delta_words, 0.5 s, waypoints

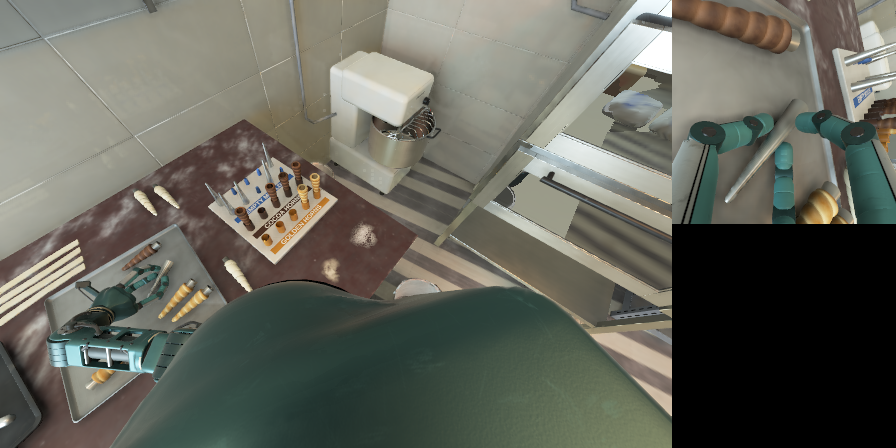R -544 667 206, 22 53 82, 90 -43 3, 25, tips 0 -20 152, 19 11 152, -18 11 152. Base. Camera 1472, 0 86 50, 100 0 0

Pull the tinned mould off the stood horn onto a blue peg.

R down 3 close 16t500508498i492495497m508495497 B500500500
